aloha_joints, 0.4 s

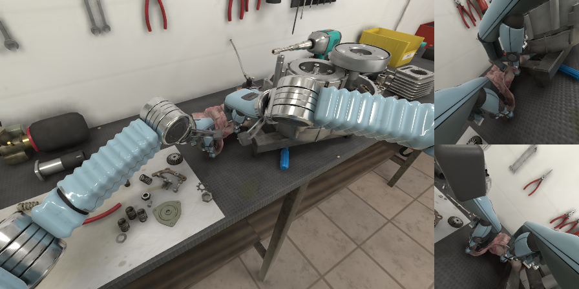R joints 45 76 -39 124 38 -62 51, 562 -226 1000, 12 -14 -98, 98 20 9, 0, tips 17 83 125, 18 95 128, 6 70 80, -10 65 58, -22 62 51. L joints 61 15 -45 86 38 -70 40, 566 -161 925, -22 -13 -97, -86 50 13, 0, tips 17 -81 126, 18 -96 128, 6 -64 79, -15 -158 120, -21 -61 53. Torso joints 391. Head -19 41. Camera 125 -27 1357, 71 -24 -66, -32 -95 0
[1.070, 0.257, -0.780, 1.493, 0.657, -1.218, 0.701, 0.00, 0.017, -0.081, 0.126, 0.018, -0.096, 0.128, 0.006, -0.064, 0.079, -0.015, -0.158, 0.120, -0.021, -0.061, 0.053, 0.782, 1.323, -0.677, 2.171, 0.659, -1.084, 0.882, 0.00, 0.017, 0.083, 0.125, 0.018, 0.095, 0.128, 0.006, 0.070, 0.080, -0.010, 0.065, 0.058, -0.022, 0.062, 0.051, 0.391, -0.325, 0.721]

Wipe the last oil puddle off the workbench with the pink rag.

[1.029, 0.295, -0.773, 1.575, 0.664, -1.251, 0.710, 0.00, 0.019, -0.102, 0.116, 0.022, -0.073, 0.119, 0.006, -0.063, 0.073, -0.010, -0.144, 0.126, -0.021, -0.061, 0.053, 0.774, 1.320, -0.670, 2.210, 0.648, -1.115, 0.904, 0.00, 0.018, 0.102, 0.117, 0.023, 0.070, 0.118, 0.008, 0.069, 0.077, -0.010, 0.065, 0.058, -0.021, 0.062, 0.051, 0.391, -0.325, 0.721]
